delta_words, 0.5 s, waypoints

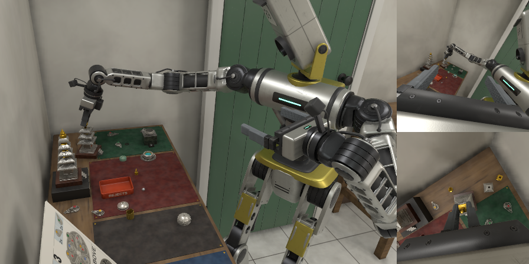R -415 604 1198, -33 95 2, 1 -1 100, 17. L 168 309 663, -57 7 82, 81 -12 58, 110. Base. Camera 750, 3 46 89, 100 -6 0

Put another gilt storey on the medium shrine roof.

R down 13 close 8 B500500500
